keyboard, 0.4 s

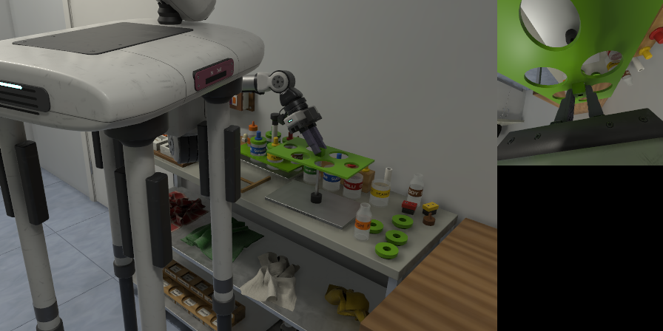R 214 524 1268, 49 76 -41, 64 1 77, 22. Base. Camera 709, 1 42 91, 100 -2 0

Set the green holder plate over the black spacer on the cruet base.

> f46 x21
